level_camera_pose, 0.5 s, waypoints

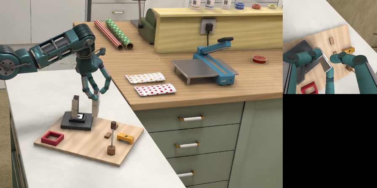R -87 726 1527, 40 92 -1, 42 -20 -89, 29, tips 0 -30 152, 8 5 145, -26 15 152. Base. Camera 877, 4 43 90, 100 -9 0
R478682632540592499542480411029t500500500i500500500m500500500 B500500500

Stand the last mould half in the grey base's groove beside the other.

R466685633540592500546480413015t500516494i499499499m520488491
